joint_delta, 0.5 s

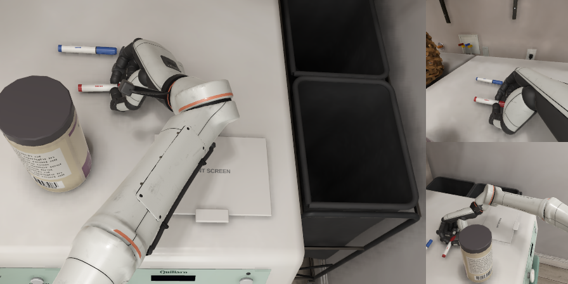R joints 23 58 48 38 69 -59, 866 -111 6, 2 60 -80, 100 6 7, 0, tips 24 49 155, 26 78 157, 9 62 100, -14 57 90, -30 56 81. Torso joints 501. Camera 368 -252 779, 45 -7 -89, 4 -99 10

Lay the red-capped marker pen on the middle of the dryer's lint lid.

R501487475474526527500t501503499i501498499m500501495r499502494l500502496
